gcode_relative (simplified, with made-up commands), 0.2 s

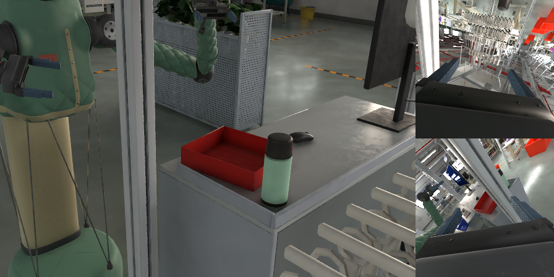R 561 -221 362, 57 81 -16, 70 -58 -42, 110. L 595 389 479, 87 -48 -11, 48 88 -2, 110. Camera 1733 -757 726, -65 64 -40, 69 72 3

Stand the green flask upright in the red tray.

T2 G91 G1 X0.3 Y-0.2 Z0.3 A0.0 B0.0 C0.0 S100.0
